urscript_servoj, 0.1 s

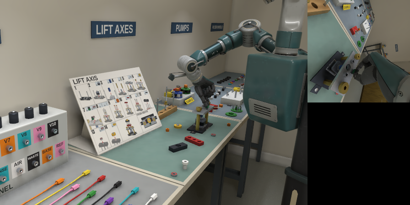R joints 112 13 -121 99 -78 106 -49, 451 -79 126, -40 -19 -90, 44 -90 -1, 2, tips 17 34 124, 17 58 125, 6 45 63, -10 43 56, -22 42 51. Torso joints 693. Base. Camera -512 930 504, 78 -57 -27, -58 -81 5
servoj([1.9619, 0.2298, -2.1194, 1.7303, -1.3617, 1.8432, -0.8575])
rq_move(249)
set_thumb([0.017, 0.034, 0.124])
set_index([0.017, 0.058, 0.125])
set_middle([0.006, 0.045, 0.063])
set_ring([-0.010, 0.043, 0.056])
set_little([-0.022, 0.042, 0.051])
set_torso([0.693])
set_base([0.000, 0.000, 0.0000])

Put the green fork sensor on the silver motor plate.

servoj([1.9595, 0.2410, -2.1148, 1.7321, -1.3603, 1.8355, -0.8671])
rq_move(254)
set_thumb([0.019, 0.050, 0.119])
set_index([0.019, 0.042, 0.119])
set_ring([-0.011, 0.042, 0.056])
set_base([0.000, 0.000, 0.0002])
